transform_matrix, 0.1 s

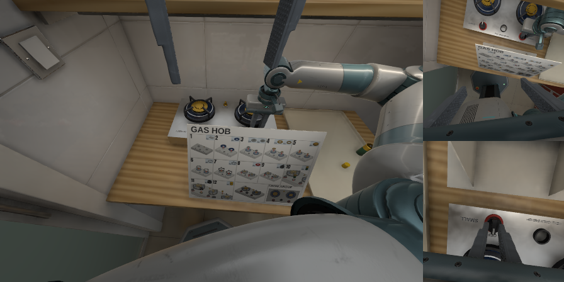R 467 -318 113, 0 0 -100, 38 93 0, 23. L 310 -95 495, -1 -1 -100, 0 -100 1, 128. Base. Camera 126 -23 585, 57 -16 -80, -27 -96 0
right matrix: -0.926 0.376 -0.002 0.467 0.376 0.926 0.005 -0.318 0.004 0.004 -1.000 0.113; gripper: 0.023
left matrix: 1.000 0.000 -0.005 0.310 0.000 -1.000 -0.006 -0.095 -0.006 0.006 -1.000 0.495; gripper: 0.128
base: 0.000 0.000 0.000

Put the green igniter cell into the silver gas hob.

right matrix: -0.926 0.377 -0.002 0.453 0.377 0.926 0.005 -0.353 0.003 0.004 -1.000 0.138
left matrix: 1.000 0.000 -0.004 0.310 0.000 -1.000 -0.006 -0.095 -0.004 0.006 -1.000 0.495
